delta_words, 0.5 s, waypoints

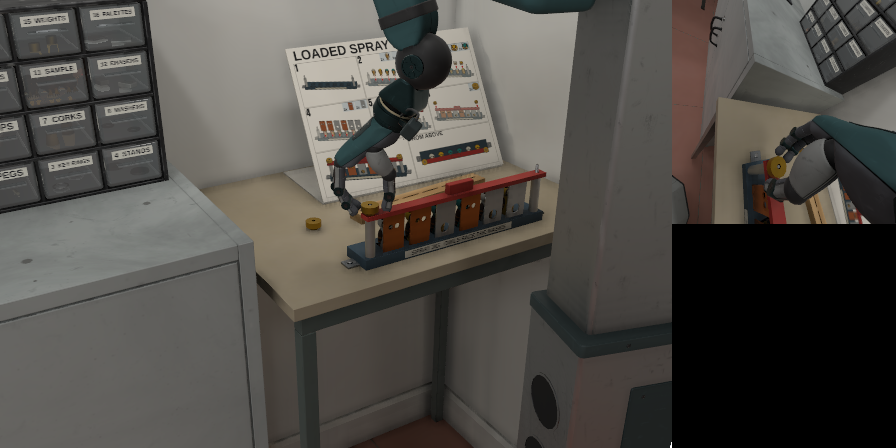R 42 445 1035, 19 98 6, -93 16 32, 35, tips 15 22 124, 24 71 125, 6 72 125. Base. Camera 551, -1 42 91, 100 2 0

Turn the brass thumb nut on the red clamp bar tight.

R left 1 down 1 near 2 tipaway 8 ccw 17 tipright 3 close 1t500500500i500500500m500500500 B500500500
